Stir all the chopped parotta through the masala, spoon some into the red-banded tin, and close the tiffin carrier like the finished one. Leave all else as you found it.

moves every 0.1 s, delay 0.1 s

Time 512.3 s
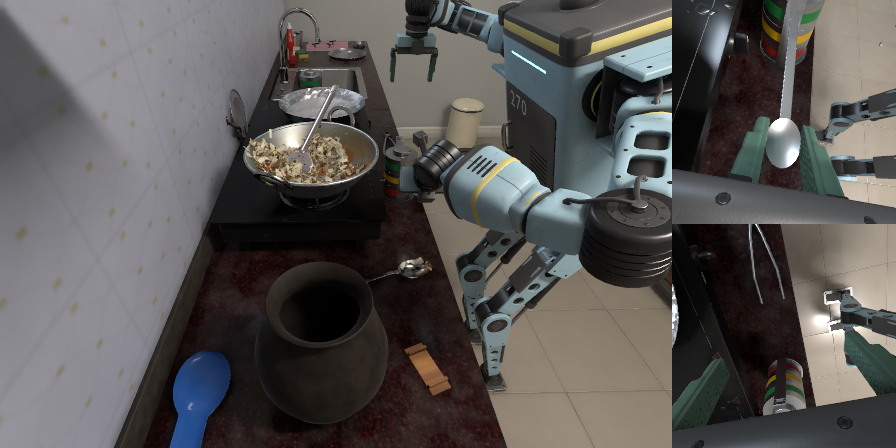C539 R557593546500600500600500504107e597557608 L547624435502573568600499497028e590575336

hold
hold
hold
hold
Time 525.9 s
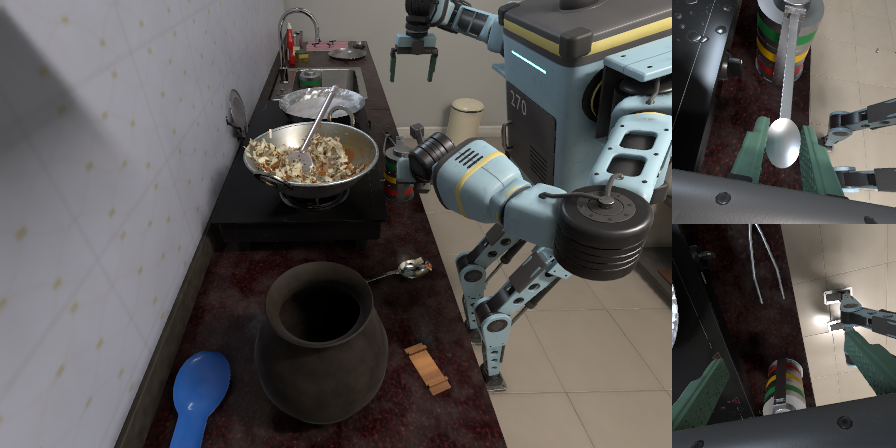C539 R557593546500600500600500504107e597557608 L547623444503572570600500495028e584577340

hold
hold
hold
hold
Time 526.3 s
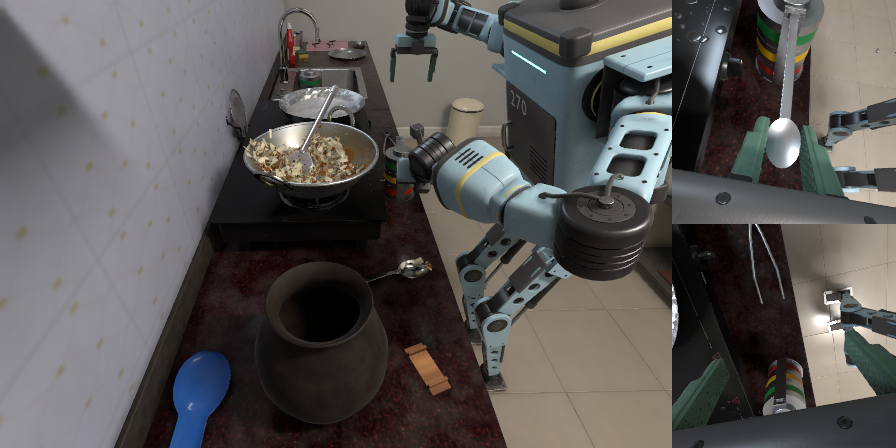C539 R557593546500600500600500504107e597557608 L547623444503572570600500495028e584577340

hold
hold
hold
hold
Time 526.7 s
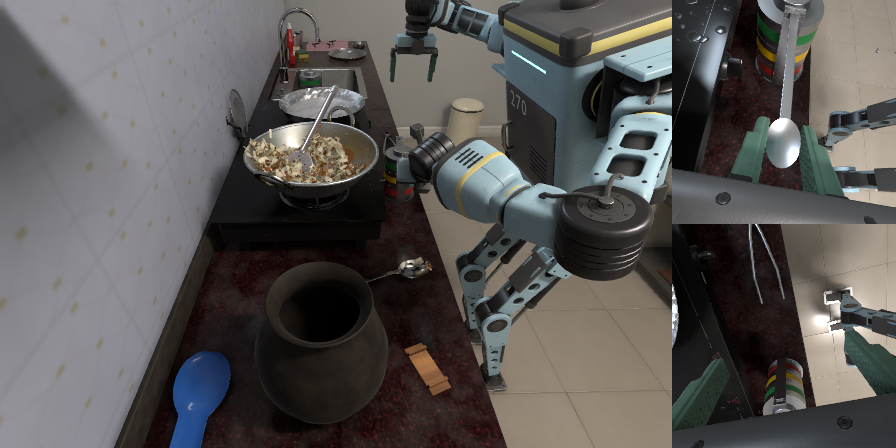C539 R557593546500600500600500504107e597557608 L547623444503572570600500495028e584577340

hold
hold
hold
hold
